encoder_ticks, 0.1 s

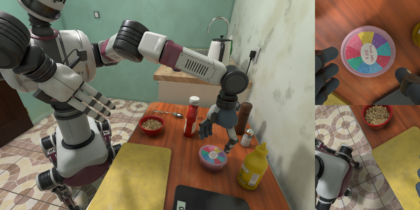R joints 138 20 74 96 -31 -62 39, 490 74 279, -32 51 -79, 91 39 -12, 126, tips 0 -76 145, 23 74 147, 0 74 147, -23 74 147. L joints 128 -5 -55 64 58 -71 133, 696 441 114, 0 0 -100, 100 0 0, 74, tips 0 46 146, 23 -46 148, 0 -46 148, -23 -46 147. Torso joints 106. Camera 940 37 496, -74 46 -49, 52 85 1
3622,2280,2890,3143,1692,1348,2488,126,0,-76,145,23,74,147,0,74,147,-23,74,147,3509,1988,1418,2775,2703,1241,3557,74,0,46,146,23,-46,148,0,-46,148,-23,-46,147,106

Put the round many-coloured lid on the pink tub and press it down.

3620,2281,2889,3145,1692,1349,2488,126,0,-75,145,23,74,147,0,74,147,-23,74,147,3549,1985,1399,2765,2681,1193,3566,107,0,64,145,23,-62,147,0,-63,147,-23,-63,147,106
